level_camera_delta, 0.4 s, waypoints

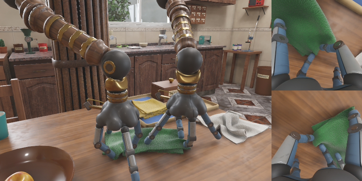R -52 371 517, 1 100 2, 92 -1 39, 31, tips 0 -26 176, 130 0 170, 0 24 175, -131 0 170. L 171 371 587, 2 100 0, -10 0 99, 31, tips 0 26 175, 132 0 169, 0 -24 175, -127 0 172. Base. Camera 389, 0 30 95, 100 0 0

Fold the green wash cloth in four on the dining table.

R500502499500500500505t500498501i495500503m500502501r505500502 L500503500500500500504t500501502i501500499m500498502r495500496 B500500500
